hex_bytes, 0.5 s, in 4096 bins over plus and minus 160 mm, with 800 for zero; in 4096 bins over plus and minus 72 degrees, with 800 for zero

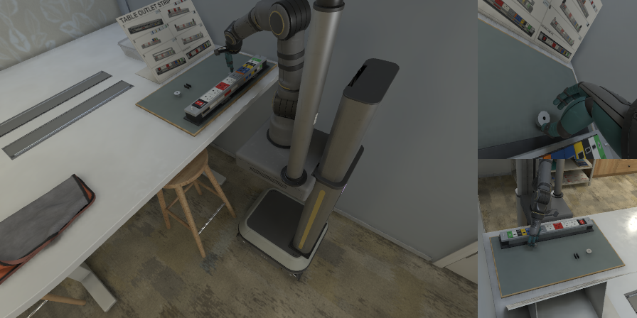R -73 553 1012, 0 100 0, -23 0 97, 39, tips 13 14 105, 17 65 105, 4 65 105. Base. Camera 1607, -5 77 64, 100 6 0

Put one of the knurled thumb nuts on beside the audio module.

8037FF8F8800800800839800800800800800800800800800800800800
